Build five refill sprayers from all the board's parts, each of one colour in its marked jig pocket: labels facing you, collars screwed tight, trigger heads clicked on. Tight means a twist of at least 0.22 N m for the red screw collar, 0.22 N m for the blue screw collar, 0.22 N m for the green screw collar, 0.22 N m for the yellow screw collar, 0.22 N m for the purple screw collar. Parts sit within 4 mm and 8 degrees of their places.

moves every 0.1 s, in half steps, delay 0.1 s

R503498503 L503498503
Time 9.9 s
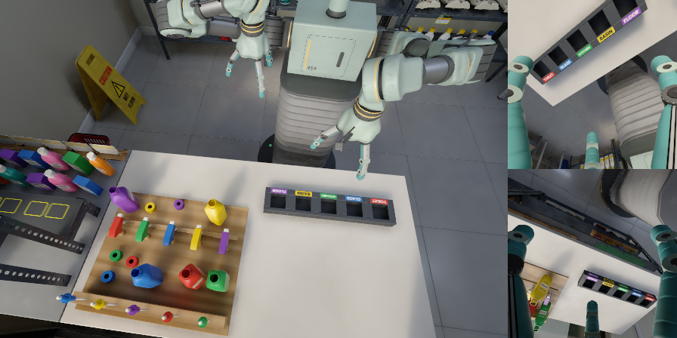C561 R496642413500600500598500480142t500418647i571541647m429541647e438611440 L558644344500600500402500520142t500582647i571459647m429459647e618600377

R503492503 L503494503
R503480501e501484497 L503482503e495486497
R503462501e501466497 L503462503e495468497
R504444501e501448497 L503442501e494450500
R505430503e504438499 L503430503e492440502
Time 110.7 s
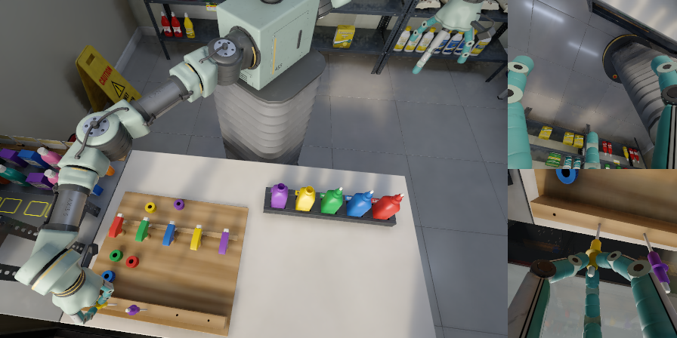C561 R396681253487596476588500453013t500486647i512507647m487508647e411619338 L621619407500600500431500428142t500582647i571459647m429459647e630577476

Rt500508496i491495495m509495495
R502498504
hold
Rt500505498
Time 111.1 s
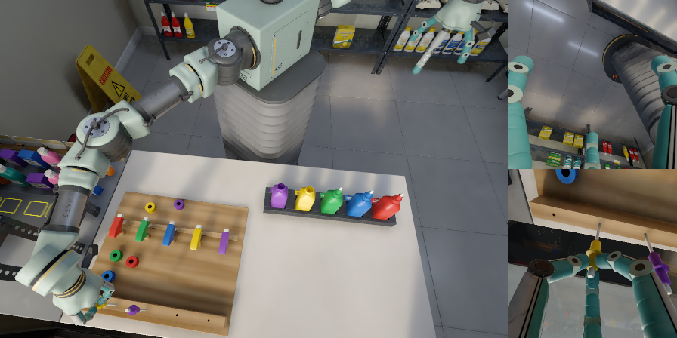C561 R396681253487596476588500453010t500488645i511506645m488507645e411619338 L621619407500600500431500428142t500582647i571459647m429459647e630577475

hold
hold
R500462502
R500422502
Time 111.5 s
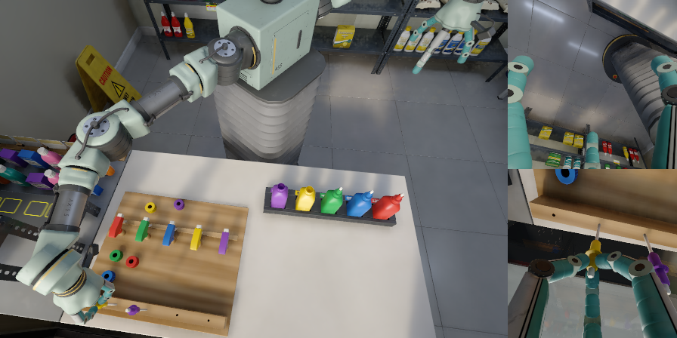C561 R396681253487596476588500453010t500487645i511506645m488507645e411619338 L621619407500600500431500428142t500582647i571459647m429459647e630577476

R506374504500498500500
R516348512500496500500
R546346529500488498500
R577362547502482500500e490492508
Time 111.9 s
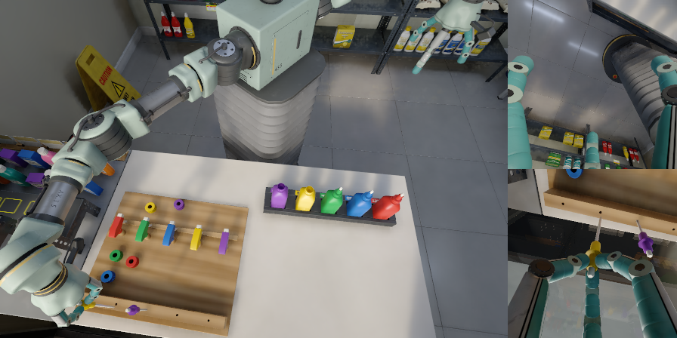C561 R397662253487596476589500454010t500487645i511506645m489507645e411617337 L621619407500600500431500428142t500582647i571459647m429459647e630577476

R613400566502472500500e476496522
R639436578502468500500
R653470586502464500500
R659488592504462500500
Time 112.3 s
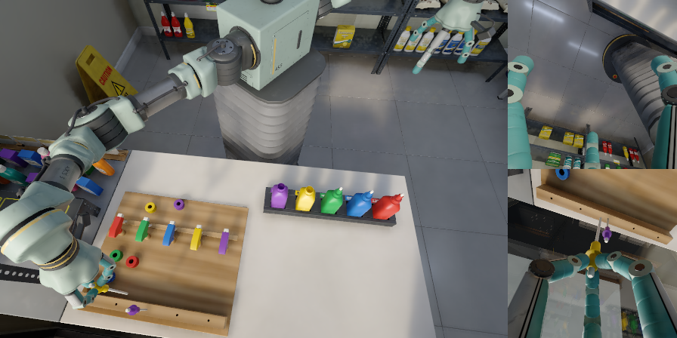C561 R415647263491596474595500468010t500487645i511506645m489507645e408616341 L621619407500600500431500428142t500582647i571459647m429459647e630577476

R661498592506460500500
R661500592506460500500
R663500592506460500500
R663498592504460500500
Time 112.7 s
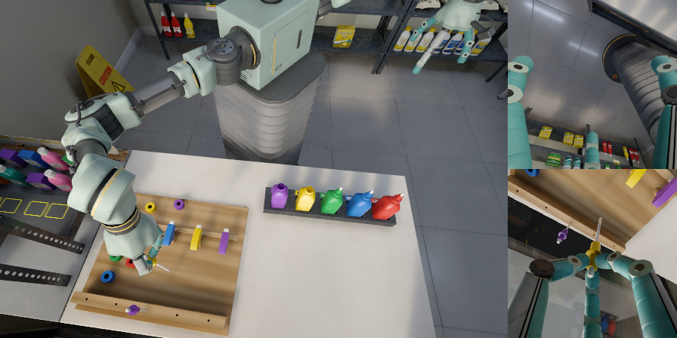C561 R444646278496597475600502492010t500487645i511506645m489507645e406616344 L621619407500600500431500428142t500582647i571459647m429459647e630577475

R663498592504460500500
R663498592504460500500
R663496594504460500500
R661494592504460500500
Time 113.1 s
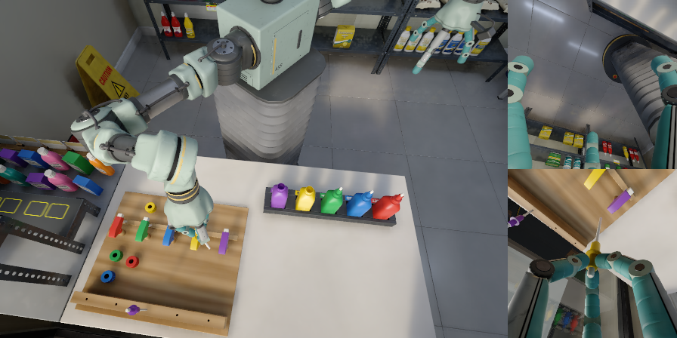C561 R468646291500597476599502511010t500487645i511506645m489507645e410616339 L621619407500600500431500428142t500582647i571459647m429459647e630577475

R661492594504460500500e605506421
R659490594504460502500e621498420
R659486594504460502500e631482424
R657484594502460502500e643466432
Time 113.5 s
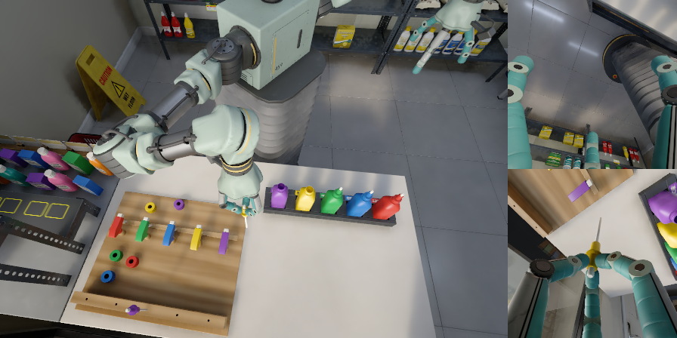C561 R494645305505597478594503533010t500487645i511506645m489507645e425617326 L621619407500600500431500428142t500582647i571459647m429459647e630576475

R657480596502460502500e649458440
R653478596502460502500e659454452
R647478592502462502500e665464462
R637480588502464502500
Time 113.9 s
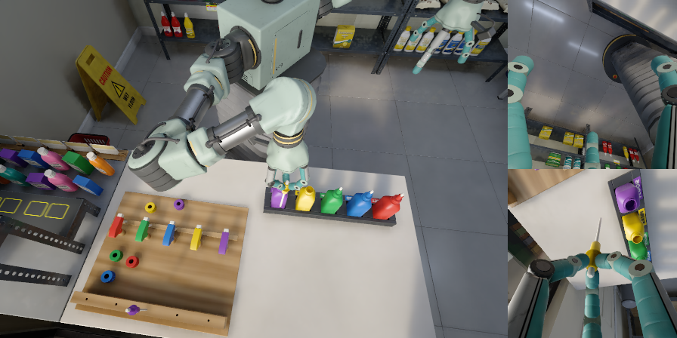C561 R520642320508598480585504553010t500487645i511506645m489507645e449611316 L621619407500600500431500428142t500582647i571459647m429459647e630576475

R615482574502470500500
R589484557502478500500
R553490537502486500500
hold
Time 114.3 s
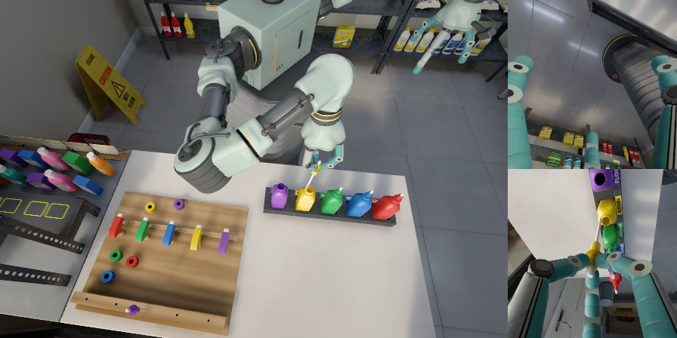C561 R539640331509598483575504566010t500487645i511506645m489507645e472607313 L622620407500600500431500428142t500582647i571459647m429459647e630576475

hold
R498496502500500498500
Rt500506497i493495496
hold
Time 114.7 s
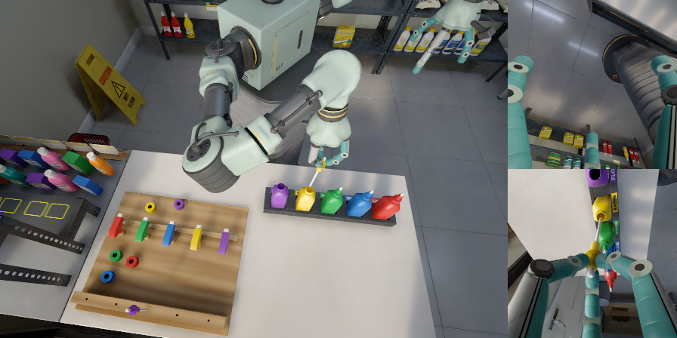C561 R540640333510598483574504567010t500487645i511506645m489507645e476606313 L621619407500600500431500428142t500582647i571459647m429459647e630576476

R498502502498500498500
R496510504498500496500
R496526504496500494500
R496548502
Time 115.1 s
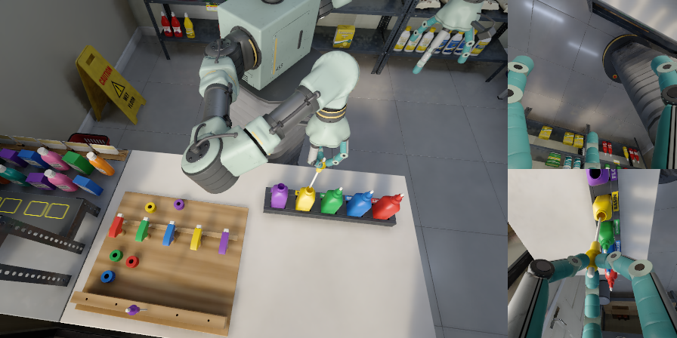C561 R540641333511598482574504567010t500487645i511506645m489507645e476607313 L621620407500600500431500428142t500582647i571459647m429459647e630576476

R498570502
R498588502
R500598502
R498604502
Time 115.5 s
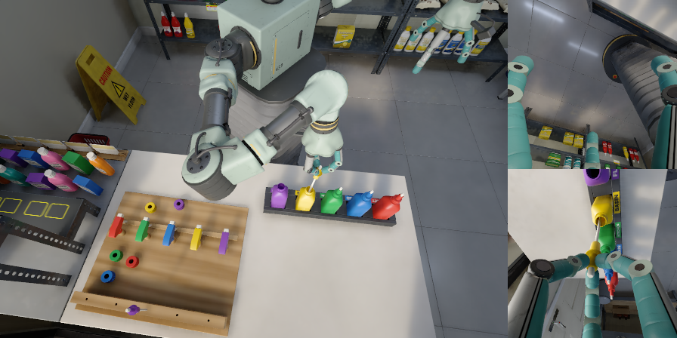C561 R540652333513597481574503567010t500487645i511506645m489507645e474614312 L621619407500600500431500428142t500582647i571459647m429459647e630576476

R498604502
R498602504
R498592504
R498576504
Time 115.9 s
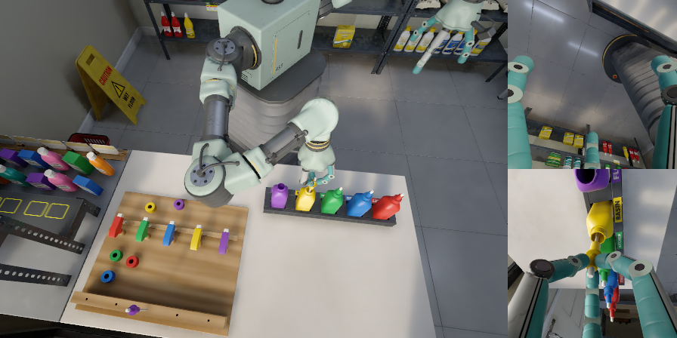C561 R540670333513597482574503567010t500487645i511506645m489507645e472626312 L621620407500600500431500428142t500582647i571459647m429459647e630576475

R500554502
R500528502
hold
hold
